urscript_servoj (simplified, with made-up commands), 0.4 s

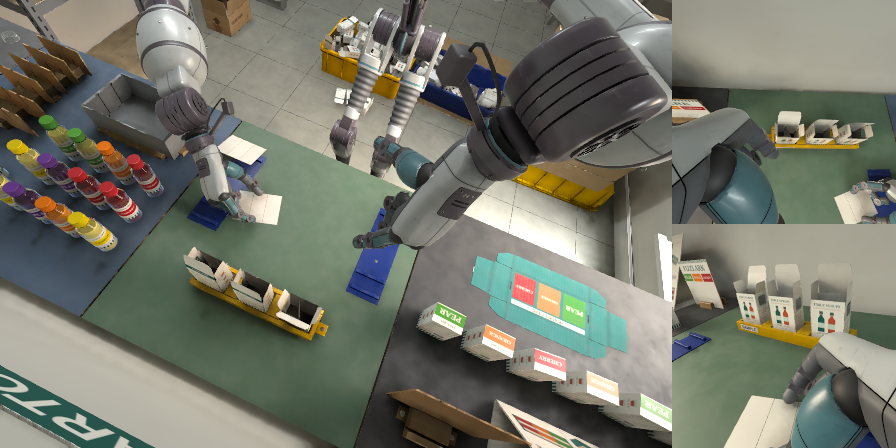R joints 83 52 -74 94 95 -32 18, 753 -119 19, -19 59 -79, 94 34 3, 38, tips 25 16 153, 21 94 155, 8 54 80. L joints 114 43 -71 83 95 -87 72, 806 147 338, -39 -57 -72, -78 -21 58, 85, tips 21 14 152, 22 -129 153, 9 -55 93. Torso joints 450. Base. Camera 1068 157 711, -46 -9 -88, -41 91 12
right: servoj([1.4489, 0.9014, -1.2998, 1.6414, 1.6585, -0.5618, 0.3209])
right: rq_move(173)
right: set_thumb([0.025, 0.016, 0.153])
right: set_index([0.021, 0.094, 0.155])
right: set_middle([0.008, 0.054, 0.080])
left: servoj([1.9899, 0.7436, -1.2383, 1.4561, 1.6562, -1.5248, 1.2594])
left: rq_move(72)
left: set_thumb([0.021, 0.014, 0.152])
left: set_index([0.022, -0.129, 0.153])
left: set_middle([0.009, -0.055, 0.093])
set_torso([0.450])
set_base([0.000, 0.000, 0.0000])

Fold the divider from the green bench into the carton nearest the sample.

right: servoj([1.4562, 0.9090, -1.2971, 1.6577, 1.6471, -0.5658, 0.3371])
right: rq_move(205)
right: set_thumb([0.022, 0.025, 0.152])
right: set_index([0.022, 0.085, 0.154])
right: set_middle([0.008, 0.055, 0.079])
left: rq_move(100)
left: set_thumb([0.021, 0.004, 0.154])
left: set_index([0.021, -0.117, 0.155])
left: set_middle([0.009, -0.054, 0.093])
